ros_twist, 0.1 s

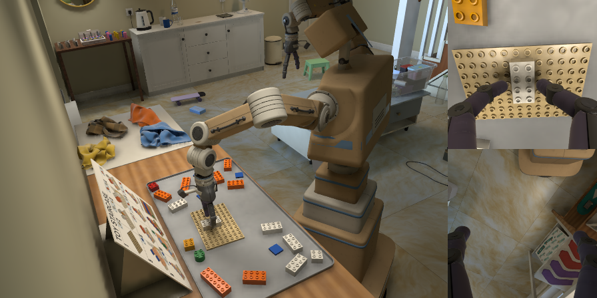R 348 -213 272, 0 0 -100, 0 100 0, 126, tips 0 -74 146, 0 74 147. L 238 632 46, 0 0 -100, 82 -58 0, 35, tips 0 25 145, 0 -26 146. Base. Camera -360 1306 814, 53 -69 -50, -82 -57 -8

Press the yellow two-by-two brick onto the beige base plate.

right_twist: {linear: {x: 0.000, y: 0.000, z: 0.000}, angular: {x: 0.00, y: 0.00, z: 0.00}}
right_gripper: {position: 0.126}
right_thumb: {thumb_x: 0.000, thumb_y: 0.000, thumb_z: 0.000}
right_index: {index_x: 0.000, index_y: 0.000, index_z: 0.000}
left_twist: {linear: {x: 0.009, y: 0.178, z: 0.058}, angular: {x: 0.02, y: -0.01, z: -0.21}}
left_gripper: {position: 0.040}
left_thumb: {thumb_x: 0.000, thumb_y: 0.000, thumb_z: 0.000}
left_index: {index_x: 0.000, index_y: 0.000, index_z: 0.000}
cmd_vel: {linear: {x: 0.000, y: 0.000}, angular: {z: 0.00}}
